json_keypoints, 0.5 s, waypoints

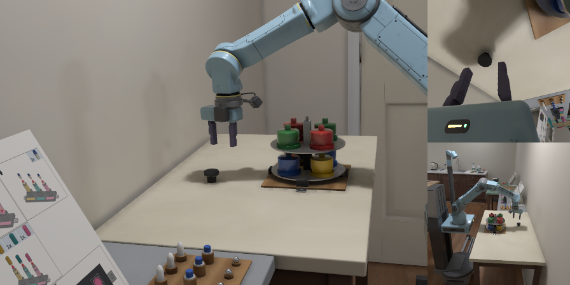R 639 -99 963, -1 0 -100, -94 34 1, 50. Base. Camera 265 1160 1287, 31 -92 -24, -95 -30 -6
{"arm": {"points": [640.2, -98.9, 1083.3, 671.3, -111.1, 962.9, 605.8, -87.6, 963.7]}, "base": [0.0, 0.0, 0.000]}

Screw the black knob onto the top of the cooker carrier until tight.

{"arm": {"points": [673.1, -85.5, 1037.2, 707.6, -91.5, 917.2, 638.7, -81.3, 917.1]}, "base": [0.0, -0.1, 0.000]}
